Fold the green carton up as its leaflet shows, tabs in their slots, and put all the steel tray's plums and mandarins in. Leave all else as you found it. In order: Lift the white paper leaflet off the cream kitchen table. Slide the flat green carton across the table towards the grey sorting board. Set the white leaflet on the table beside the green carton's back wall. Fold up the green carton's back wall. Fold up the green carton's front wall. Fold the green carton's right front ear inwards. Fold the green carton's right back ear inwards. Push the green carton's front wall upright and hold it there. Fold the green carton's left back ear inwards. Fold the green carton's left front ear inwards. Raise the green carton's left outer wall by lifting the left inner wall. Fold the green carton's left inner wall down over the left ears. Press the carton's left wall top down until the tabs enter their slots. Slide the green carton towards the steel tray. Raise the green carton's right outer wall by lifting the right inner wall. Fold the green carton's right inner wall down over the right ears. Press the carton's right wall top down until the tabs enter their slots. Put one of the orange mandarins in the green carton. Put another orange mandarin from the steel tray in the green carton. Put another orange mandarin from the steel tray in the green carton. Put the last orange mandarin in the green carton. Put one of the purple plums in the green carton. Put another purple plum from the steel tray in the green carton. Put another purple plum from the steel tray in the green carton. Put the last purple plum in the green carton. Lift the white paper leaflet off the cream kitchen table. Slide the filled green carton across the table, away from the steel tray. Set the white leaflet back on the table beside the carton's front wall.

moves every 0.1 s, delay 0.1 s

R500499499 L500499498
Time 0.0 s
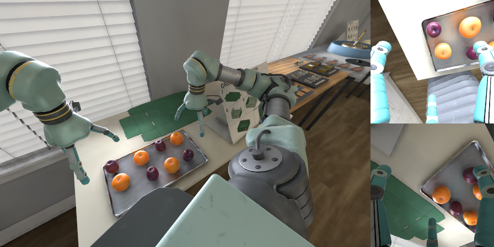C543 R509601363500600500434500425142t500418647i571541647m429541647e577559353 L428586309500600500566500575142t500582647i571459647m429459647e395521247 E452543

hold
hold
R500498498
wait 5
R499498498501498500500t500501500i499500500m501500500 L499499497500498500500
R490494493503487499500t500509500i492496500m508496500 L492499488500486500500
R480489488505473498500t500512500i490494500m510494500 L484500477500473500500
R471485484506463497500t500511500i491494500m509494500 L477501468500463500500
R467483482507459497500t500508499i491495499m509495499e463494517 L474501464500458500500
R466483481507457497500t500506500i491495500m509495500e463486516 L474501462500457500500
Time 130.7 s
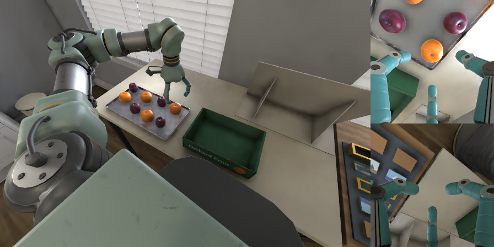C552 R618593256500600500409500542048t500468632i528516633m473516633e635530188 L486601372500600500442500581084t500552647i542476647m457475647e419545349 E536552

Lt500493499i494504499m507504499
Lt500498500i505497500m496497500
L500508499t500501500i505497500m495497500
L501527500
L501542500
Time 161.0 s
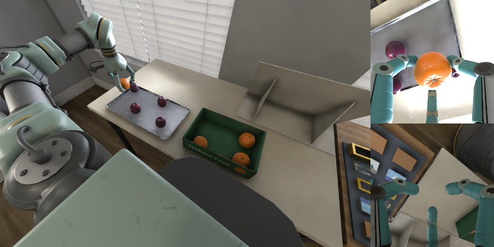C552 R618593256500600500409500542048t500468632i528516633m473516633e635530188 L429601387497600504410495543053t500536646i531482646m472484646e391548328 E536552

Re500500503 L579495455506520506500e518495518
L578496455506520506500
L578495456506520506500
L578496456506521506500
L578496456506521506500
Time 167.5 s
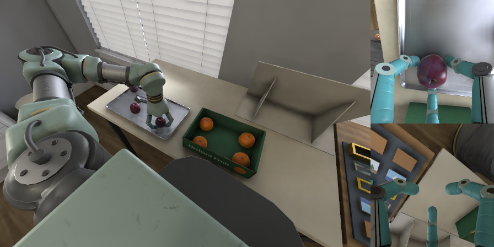C552 R618593256500600500409500542048t500468632i528516633m473516633e635530188 L471623349500600500482500598046t500534646i529484647m477487646e402550339 E536552

Lm504502500
Li499500500m501500500
Lt500496499i494503498m505503498
Lt500492498i489506497m509506496
Lt500490497i487508495m513507494
L500496499
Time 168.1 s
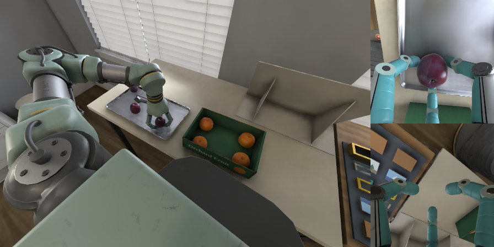C552 R618593256500600500409500542048t500468632i528516633m473516633e635530188 L471623349500600500482500598042t500532646i527485646m480489646e402550339 E536552

L500481499
L500462499i489506496m511506495
L500442499
L500433499
L500447499
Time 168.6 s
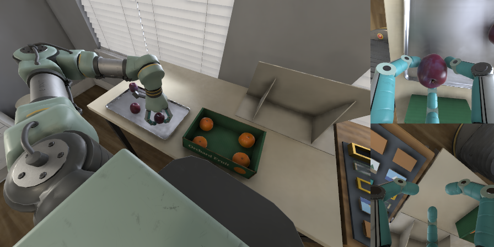C552 R618593256500600500409500542048t500468632i528516633m473516633e635530188 L471611349500600500482500598040t500532646i527485646m481489646e401547338 E536552

L499469498
hold
L499496499
hold
hold
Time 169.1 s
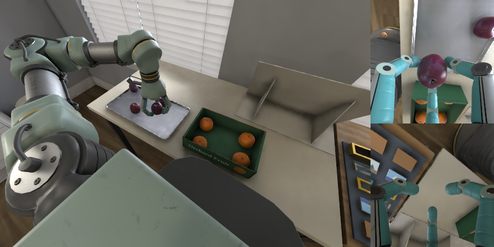C552 R618593256500600500409500542048t500468632i528516633m473516633e635530188 L471601348500600500482500598040t500532646i526485646m481489646e401545338 E536552

L526497492504497497500
L553496485508494494500
L575495478512491492500e563491539
L583495476513490490500e578490539
L584494475513490489500
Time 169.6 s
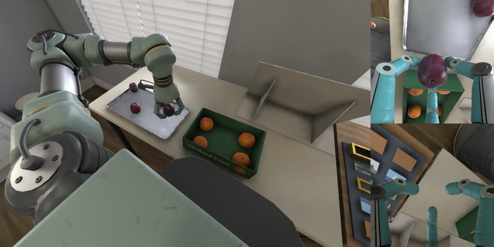C552 R618593256500600500409500542048t500468632i528516633m473516633e635530188 L487600345505599509476492597040t500532646i526485646m481489646e411543345 E536552

L584494474513490489500
L584494474512490489500
L582497475512490489500
L576508481511491490500
L566523490509493492500
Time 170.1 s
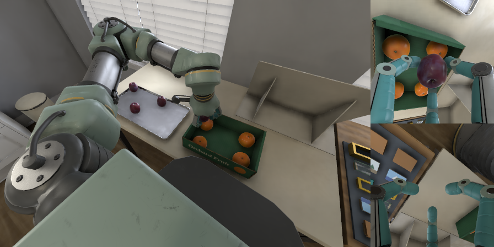C552 R618592256500600500409500542048t500468632i528516633m473516633e635530188 L524599336517594530460479589040t500532646i526485646m481489646e456540358 E536552

L547541502506495495500
L529553512
L516555517
L509549517t500493498i491504497m508505496e501534499
L504532511t500498499i497501499m503502499e499522499
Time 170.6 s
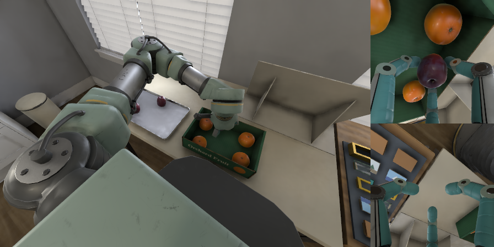C552 R618592256500600500409500542048t500468632i528516633m473516633e635530188 L538617340519592535455476586040t500532646i526485646m481489646e469553357 E536552

L501516505t500501500i501500500m499500500e498510500
Lt500502500i502499500m498499500
L499501500t500503500i503499500m497498500
Lt500503500i502499500
hold
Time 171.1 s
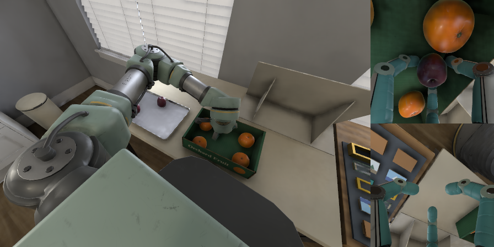C552 R618593256500600500409500542048t500468632i528516633m473516633e635530188 L539622341519591536455476586047t500535646i529484646m478487646e469556357 E536552

hold
L498496499i499500500
L495481493t500499500i500499500m494496500
L491463487m493496500
L486445481
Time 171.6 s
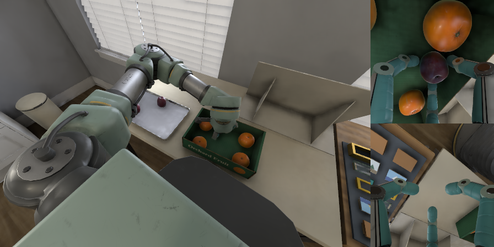C552 R618593256500600500409500542048t500468632i528516633m473516633e635530188 L538618340519591536455476586051t500536646i530483646m473484646e469553357 E536552

L480437482499500500500t500501500i502499500m496498500
L465447499497500502500
L450464520493500504500t500502500i502499500m497498500
L438482539491500505500
L433492549489500506500t500502500i502499500e407500492
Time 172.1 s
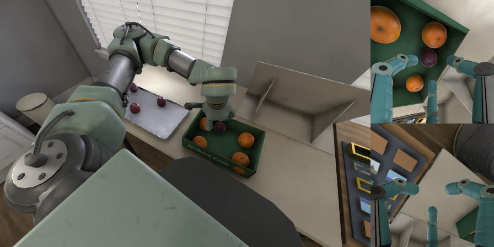C552 R617593256500600500409500542048t500468632i528516633m473516633e634530188 L526600340517593532455478587057t500537646i531482646m468482646e460542358 E536552

L432497552489500506500m499499500e412499485
L432499553489500506500t500502500i502499500m498499500
L432499553490500506500
L432500553490500506500t500502500i502499500m498499500
L432500553490500506500
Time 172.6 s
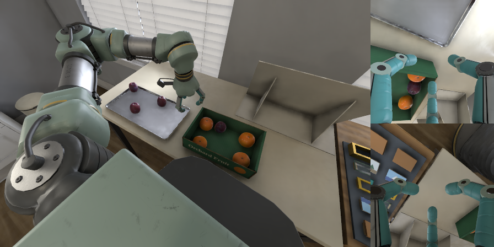C552 R618592256500600500409500542048t500468632i528516633m473516633e635530188 L499599360509598517457489589062t500539646i534481646m466480646e426541352 E536552

L431500553489500506500t500502500i502499500m498499500
L432500553489500506500
L435500550490500506500
L453500535
L473499519
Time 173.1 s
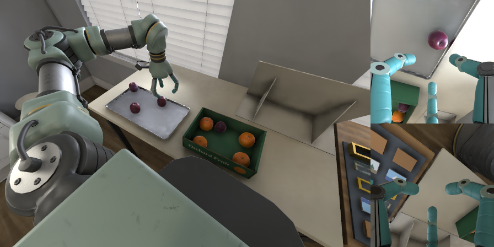C552 R618592256500600500409500542048t500468632i528516633m473516633e635530188 L470600381501600501457500590066t500541646i535480646m464479646e410543344 E536552

hold
L497498501500501501500
hold
hold
hold
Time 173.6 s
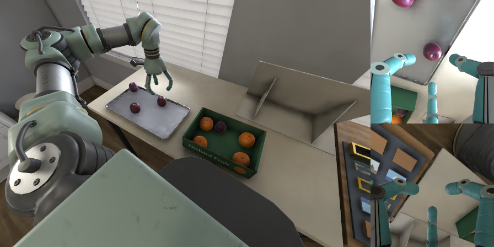C552 R618592256500600500409500542048t500468632i528516633m473516633e635530188 L467600383500600500458500591066t500541646i535480646m464479646e409542343 E536552

hold
L502518499t500502500i502499500m498499500
L503536499
L503549499e505514504
L502549499i500500501m500500501
L500543499t500497500i495503500m505503500
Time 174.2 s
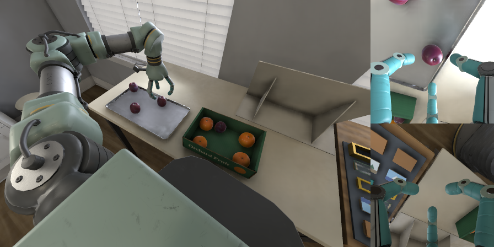C552 R618593256500600500409500542048t500468632i528516633m473516633e635530188 L468611383500600500458500591070t500543646i537479646m463479646e410547344 E536552

L499536498i497501500m503502500
L499523499t500496501i496503500m505503500
L500512499t500496501i496502500m504502500
Lt500496500m504502500
L500500499t500495500i496502500m504502500
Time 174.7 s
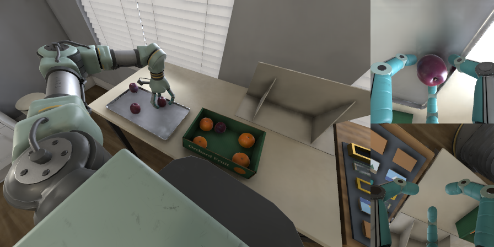C552 R618593256500600500409500542048t500468632i528516633m473516633e635530188 L468623383500600500458500591058t500538647i532482646m468482647e411550345 E536552

Lt500495500i496502500m504503500
Lt500495500i496502500m504503500
Lt500495500i496502500m504502500
Lt500495500i496503500m504502500
Lt500500499i500501500m504502500
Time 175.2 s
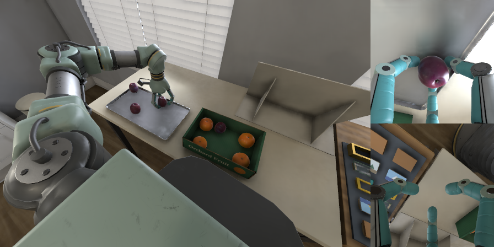C552 R618593256500600500409500542048t500468632i528516633m473516633e635530188 L468623383500600500458500591047t500532647i527484647m473485647e411551345 E536552

Lt500501500i501500500m504502500
Lt500498500i499501500m501500500
Lt500493499i493504498m504502498
Lt500490497i488507496m509505496
L500495499t500489496i486509494m513508494
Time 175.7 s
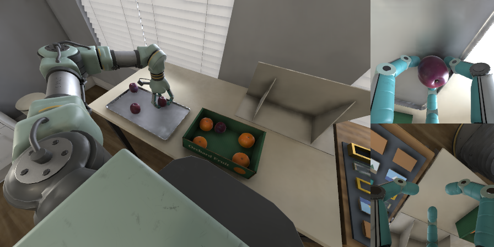C552 R618593256500600500409500542048t500468632i528516633m473516633e635530188 L468623383500600500458500591044t500530647i527484647m476486647e411551345 E536552

L500480499i487508495
L500462499
L500442499
L500433499
L500447498
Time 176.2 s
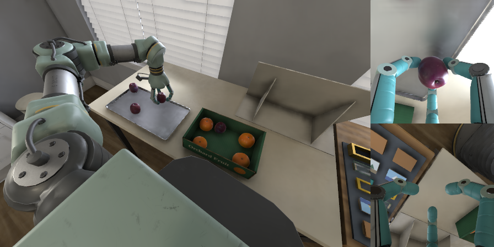C552 R618593256500600500409500542048t500468632i528516633m473516633e635530188 L468614383500600500458500591040t500529646i525485646m477487646e410548344 E536552

L500468498
hold
hold
hold
hold
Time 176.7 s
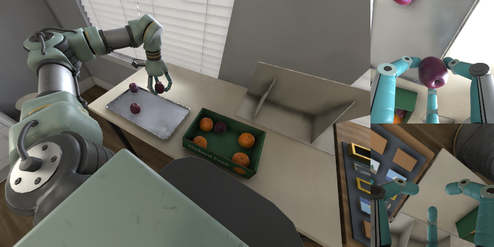C552 R618593256500600500409500542048t500468632i528516633m473516633e635530188 L469601383500600500458500591040t500529646i525485646m477487646e410543344 E536552

L521498481498491503500
L542497463496482506500
L561496447495475509500e549493524
L567496441495472511500e560493526
L568495439494471511500e568496525
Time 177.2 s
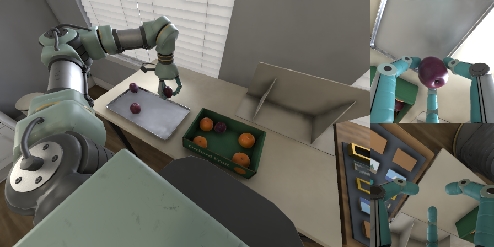C552 R618593256500600500409500542048t500468632i528516633m473516633e635530188 L484601370493600495439500579040t500529646i525485646m477487646e422541350 E536552

L567495439494470511500e572500522
L567495440494470510500i487506496m511506496
L567496440494470510500
L567496440494471510500
L567496440494471510500
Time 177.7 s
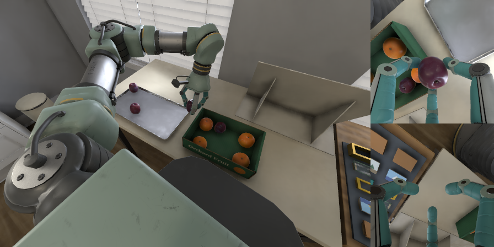C552 R618593256500600500409500542048t500468632i528516633m473516633e635530188 L511599346483597482413494548040t500528646i525484646m477487646e451543358 E536552

L567496440494471510500
L565498440494471510500
L557509442495474509500
L544523446496478507500
L523541456497485505500
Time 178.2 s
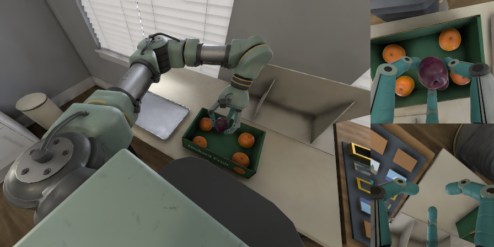C552 R617593256500600500409500542048t500468632i528516633m473516633e634530188 L536601323479592468402483514040t500528646i525484646m477487646e479552356 E536552

L505553466
L493556475
L490549481t500493498i491505497m509505497
L492533487t500498499i497502499m503502499
Lt500501500i501500500m499500500
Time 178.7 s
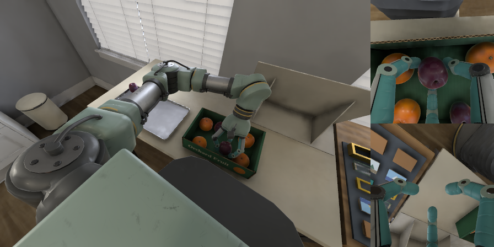C552 R617593256500600500409500542048t500468632i528516633m473516633e635530188 L537620313480591465402481508041t500529646i525484646m477487646e482567353 E536552

L498505497500500499500t500502500i502499500m498499500
Lt500503500i503498500m498498500
Lt500503500i503498500m497498500
hold
hold
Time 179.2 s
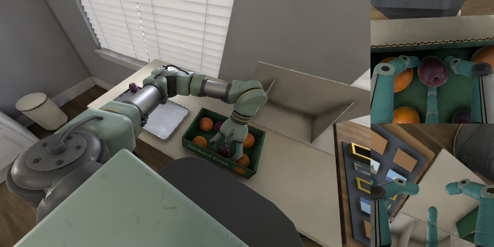C552 R618593256500600500409500542048t500468632i528516633m473516633e635530188 L537623312480591465402482507049t500533646i529482647m473484646e481571353 E536552

L499496501
L502480507
L506461514
L508442522i500501500m499499500
L503435527501500499500t500502500i501500500m497499500
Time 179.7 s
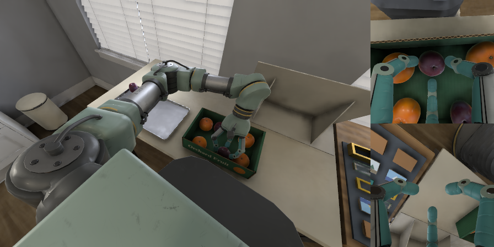C552 R618593256500600500409500542048t500468632i528516633m473516633e635530188 L538613315480591465402482507051t500533646i529482647m472484646e482564354 E536552

L480447532503500498500
L454466536505500497500t500503500i502500500m497498500
L432484539507501496500
L422493540507501496500t500502500i502499500m498498500
L418498539508501496500
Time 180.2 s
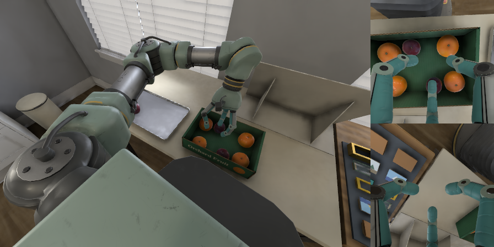C552 R617593256500600500409500542048t500468632i528516633m473516633e635530188 L522600330484594471401486507057t500537646i531482647m468482647e462551358 E536552

L418499538508501496500t500502500i502499500m498499500
L418500537508501496500
L419500538508501496500t500502500i502499500m498499500
L419500538508501496500
L419500538508501496500t500502500i502499500m498499500
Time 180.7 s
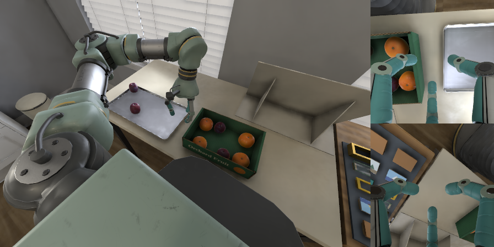C552 R618593256500600500409500542048t500468632i528516633m473516633e635530188 L490600345490598482401491507062t500539646i534480647m466480647e425547352 E536552

L419500538508501495500
L419500538508501496500t500502500i502499500m498499500
L419500538509501496500
L419500538509501496500t500502500i502499500m498499500
L419500538508501496500
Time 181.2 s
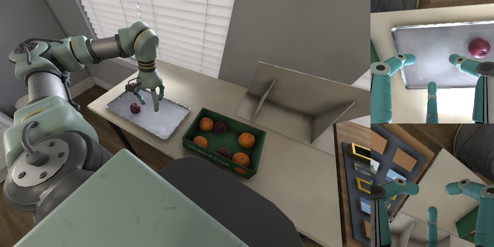C552 R618593256500600500409500542048t500468632i528516633m473516633e635530188 L458601361497600493400497507067t500541646i536479647m464479647e397548334 E536552

L423500536508501496500
L443500525
L468499514504501499500
hold
hold
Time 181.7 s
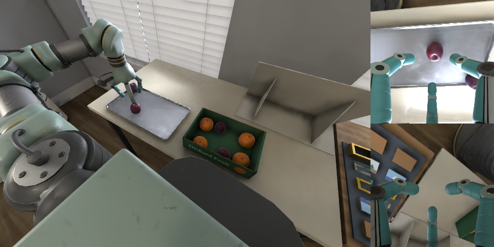C552 R618593256500600500409500542048t500468632i528516633m473516633e636530188 L437601371500600500400500508068t500542646i536479647m463479647e386549323 E536552

L500498499
hold
L499509499
L499527500
L499542500
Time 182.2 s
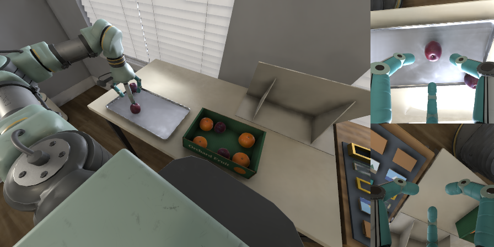C552 R618593256500600500409500542048t500468632i528516633m473516633e635530188 L437602371500600500400500508068t500542646i536479647m463479647e386549323 E536552

L499549500
L499546500t500498500i497502500m503502500
L499540499t500495500i493504499m507504499
L499529499i496503500m504503500
L500517499t500496500i496502500m504502500
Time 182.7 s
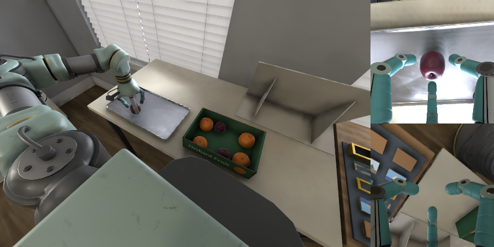C552 R618593256500600500409500542048t500468632i528516633m473516633e635530188 L436622372500600500400500508059t500538646i532482646m468481646e387550323 E536552

Lt500496500i496502500m504502500
Lt500496500i496502500m504502500
Lt500496500i496502500m504502500
Lt500496500i496502500m504502500
Lt500496500i496502500m504502500
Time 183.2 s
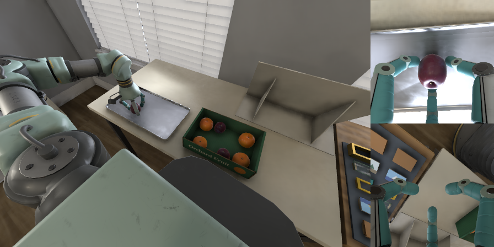C552 R618593256500600500409500542048t500468632i528516633m473516633e635530188 L437624372500600500400500508048t500533646i528484646m473484646e387551324 E536552

Lt500501500i501500500m504502500
Li501500500m503502500
Lm503502500
Lm503502500
Lm504502500
Lm504502500
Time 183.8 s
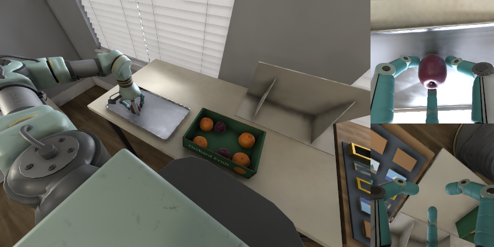C552 R618593256500600500409500542048t500468632i528516633m473516633e635530188 L437624372500600500400500508046t500534646i528484647m478487646e387551324 E536552

Lt500498499i497502499m501501499
Lt500494499i492505498m505503498
Lt500491497i488507495m510506495
L500489499t500490498i487507496m512506495
L500471499m511506495
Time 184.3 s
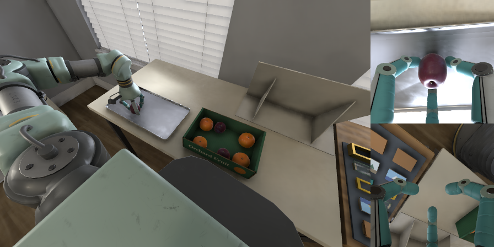C552 R618593256500600500409500542048t500468632i528516633m473516633e635530188 L436623372500600500400500508041t500532646i526485646m480489646e387550323 E536552

L500451499i489507496
L500435499
L500439498t500492497
L500458498
L500479498
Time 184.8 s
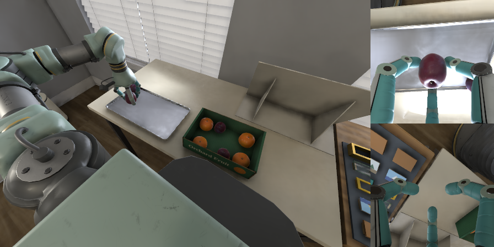C552 R618593256500600500409500542048t500468632i528516633m473516633e635530188 L436603372500600500400500508040t500531646i526485646m480489646e386549322 E536552

hold
hold
hold
L526497488501500497500
L552496476502499494500
